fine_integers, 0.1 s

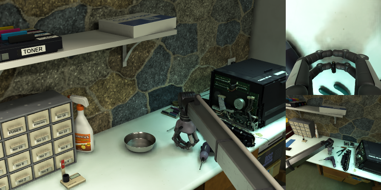R 292 -1019 6, -1 0 -100, 84 -54 0, 0, tips 18 -8 130, 18 5 130, -18 12 130, -18 -12 131. Camera 428 436 860, 4 -93 -38, -100 -5 1
29213,-101887,643,-27572,-15054,98,0,1842,-774,12997,1842,500,12998,-1842,1205,13006,-1842,-1212,13061

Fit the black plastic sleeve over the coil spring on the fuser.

29219,-101891,2046,-27574,-15056,95,0,1842,-701,12941,1842,198,12798,-1842,984,12900,-1842,-897,12934
